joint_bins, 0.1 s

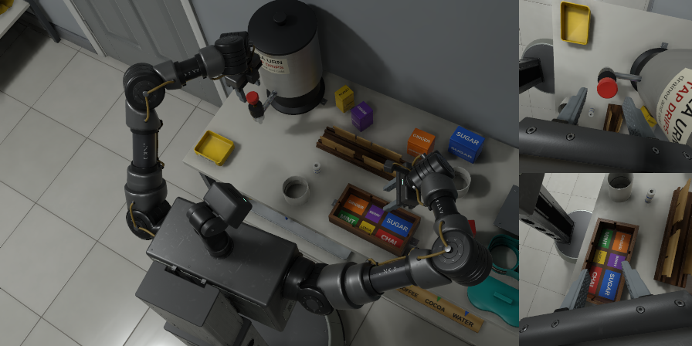R joints -25 128 29 117 -44 55 -132, 397 -311 919, -19 50 -85, 93 36 0, 50. L joints 145 10 -132 85 -69 56 -126, 530 169 1024, 0 0 -100, 98 -17 0, 58. Torso joints 511. Base. Camera -293 -564 2540, 34 34 -88, 44 -88 -17

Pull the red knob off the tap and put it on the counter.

128 128 128 128 128 128 128 117 127 129 129 130 129 125 130 133 128 128 128 128
